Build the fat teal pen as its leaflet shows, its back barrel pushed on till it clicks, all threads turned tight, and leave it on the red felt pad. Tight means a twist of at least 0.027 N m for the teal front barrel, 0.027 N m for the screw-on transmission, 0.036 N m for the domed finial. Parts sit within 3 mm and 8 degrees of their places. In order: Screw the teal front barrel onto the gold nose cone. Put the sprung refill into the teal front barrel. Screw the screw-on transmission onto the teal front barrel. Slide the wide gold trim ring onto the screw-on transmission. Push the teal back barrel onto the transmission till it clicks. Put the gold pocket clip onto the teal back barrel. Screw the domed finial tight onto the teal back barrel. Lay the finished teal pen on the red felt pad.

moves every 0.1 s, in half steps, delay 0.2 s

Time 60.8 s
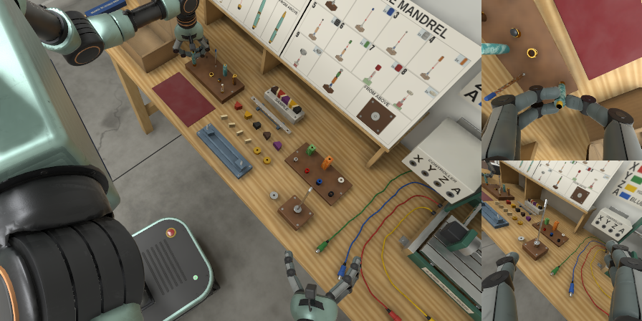C564 R554684279534536587590462480126t500425646i512574647m488574647e485614188 L471714456503600505402504483005t500512630i512490630m488490631e411646400

L498500500
L498500500500478500500
L498500498500438498500
L498498498502408496500
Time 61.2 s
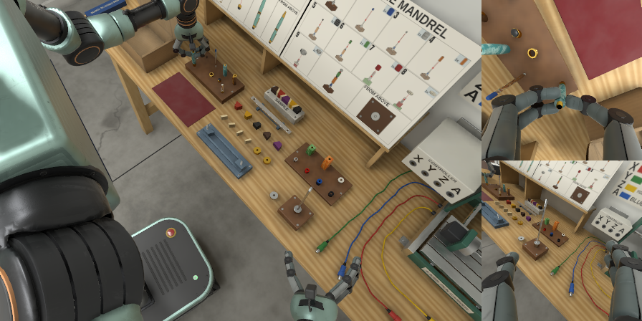C564 R554684279534536587590462480126t500425646i512574647m488574647e485614188 L471714456503600505403504477005t500512630i512490630m488490631e411646400

L500498498504398496500
L500498498502398496500
L500498498502396496500t500497499
L500498498502398498500i500502499
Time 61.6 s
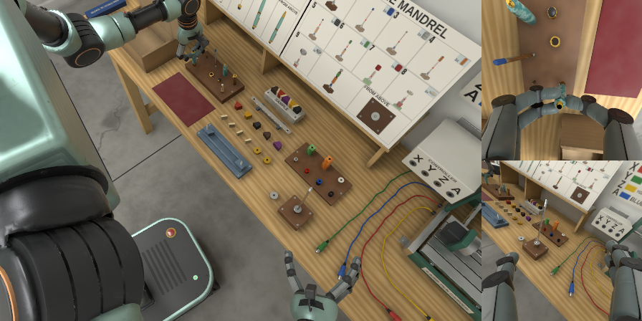C564 R554684279534536587590462480126t500425646i512574647m488574647e485614188 L471714456500600508448507415005t500512630i512490630m488490631e411646399

L500498498502398498500
L500502500502418498500
L498506500502460498500
L498508500500512500500
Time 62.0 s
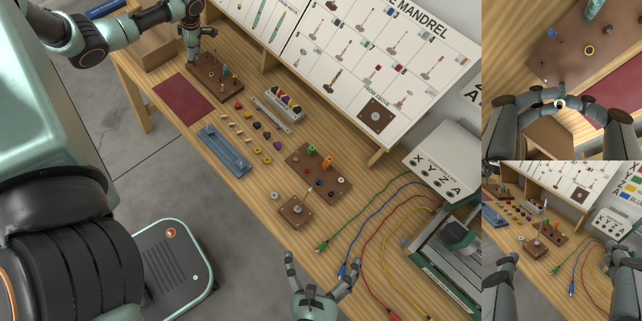C564 R554684279534536587590462480126t500425646i512574647m488574647e485614188 L471715456496600508505509401005t500512630i512490630m488490631e414646398

L494506498498562502500
L494504500498592502500
L494504500498602504500t500497498
L494504502496606504500m500503499
